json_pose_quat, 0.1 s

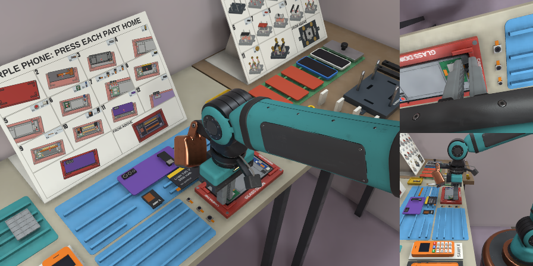R 450 -171 23, 0 0 -100, 36 93 0, 9. Camera 264 336 702, 32 -66 -68, -90 -44 0
{"arm": {"position": [0.450, -0.171, 0.023], "rotation": [0.002, 0.183, 0.983, 0.000], "gripper": 0.009}}

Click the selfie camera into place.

{"arm": {"position": [0.450, -0.170, 0.027]}}
